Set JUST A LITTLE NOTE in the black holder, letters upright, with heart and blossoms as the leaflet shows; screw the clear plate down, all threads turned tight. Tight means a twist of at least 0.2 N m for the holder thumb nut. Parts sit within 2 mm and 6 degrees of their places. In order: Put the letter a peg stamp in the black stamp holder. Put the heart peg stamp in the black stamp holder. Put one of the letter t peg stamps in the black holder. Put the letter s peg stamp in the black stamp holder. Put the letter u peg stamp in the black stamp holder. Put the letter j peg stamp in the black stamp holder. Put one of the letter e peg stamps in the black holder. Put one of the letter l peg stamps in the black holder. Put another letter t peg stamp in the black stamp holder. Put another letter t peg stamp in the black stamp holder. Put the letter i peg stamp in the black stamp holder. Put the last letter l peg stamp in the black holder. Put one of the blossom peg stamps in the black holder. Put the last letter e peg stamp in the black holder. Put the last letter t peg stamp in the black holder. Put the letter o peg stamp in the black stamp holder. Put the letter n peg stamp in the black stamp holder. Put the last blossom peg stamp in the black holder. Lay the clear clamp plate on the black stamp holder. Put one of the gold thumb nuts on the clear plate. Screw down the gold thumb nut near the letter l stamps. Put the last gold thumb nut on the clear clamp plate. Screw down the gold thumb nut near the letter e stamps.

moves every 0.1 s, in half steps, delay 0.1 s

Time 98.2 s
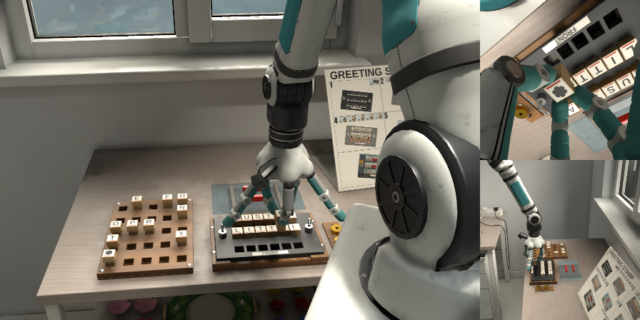C529 R519628429499600499490500600023t500480646i605466636m511516647r488516647l395466636e533478379

R535544503
R512542501
R502530499
R499514498
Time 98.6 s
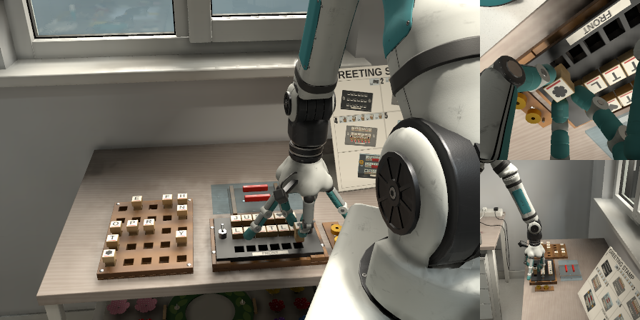C529 R529636431500600499490501600023t500480646i605466636m511516647r488516647l395466636e537482385

hold
hold
R501500497500502500500
R501504497500506500500
